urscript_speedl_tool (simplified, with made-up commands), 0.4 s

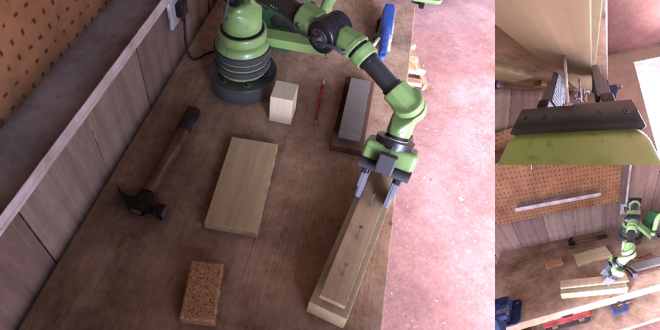R 241 704 489, -24 85 -47, 89 0 -46, 44. Camera 796, 0 78 62, 100 0 0

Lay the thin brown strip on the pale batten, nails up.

speedl(in_tool([0.003, 0.001, 0.004, 0.00, 0.00, 0.00]), a=5)
rq_move(162)
